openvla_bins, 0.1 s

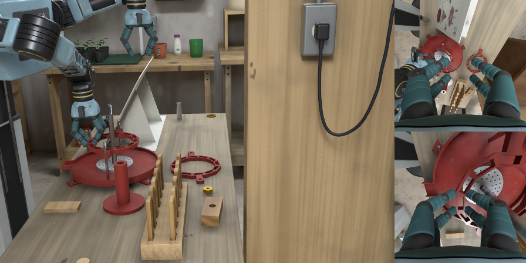R -335 28 1438, 8 94 32, 100 -7 -5, 13, tips 19 -13 129, 19 16 130, -19 15 131, -19 -13 130. L -185 -258 1470, 3 94 33, 96 -11 24, 38, tips 19 27 131, 19 -27 131, -19 -27 131, -19 27 131. Base. Camera 596, -3 -94 -33

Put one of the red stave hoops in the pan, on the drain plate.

128 138 131 128 128 128 0 128 128 128 128 128 128 128 128 128 128 128 128 128 128 128 128 128 128 87 128 128 128 128 128 128 128 128 128 128 128 128 128 128 128
